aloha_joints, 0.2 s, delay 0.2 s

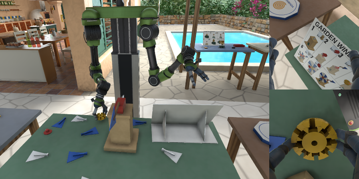R joints -28 -19 118 -33 -74 -124, 379 -132 53, 2 -1 -100, -90 44 -2, 70, tips 0 -44 145, 12 44 146, -12 44 146. L joints 65 5 138 57 -101 89, 380 563 360, 54 50 -68, 72 -69 6, 126, tips 0 75 145, 12 -74 147, -12 -74 147. Torso joints 615. Base. Camera 1417 260 797, -89 -11 -44, -11 99 -2
[1.139, 0.084, 2.412, 0.990, -1.764, 1.545, 1.00, 0.000, 0.075, 0.145, 0.012, -0.074, 0.147, -0.012, -0.074, 0.147, -0.483, -0.327, 2.053, -0.583, -1.293, -2.165, 0.56, 0.000, -0.044, 0.145, 0.012, 0.044, 0.146, -0.012, 0.044, 0.146, 0.615, 0.000, 0.000, 0.000]

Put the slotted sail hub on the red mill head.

[1.139, 0.084, 2.412, 0.990, -1.764, 1.545, 1.00, 0.000, 0.075, 0.145, 0.012, -0.074, 0.147, -0.012, -0.074, 0.147, -0.794, -0.346, 2.173, -0.914, -1.383, -1.972, 0.44, 0.000, -0.019, 0.141, 0.012, 0.022, 0.144, -0.012, 0.022, 0.144, 0.615, 0.000, 0.000, 0.000]
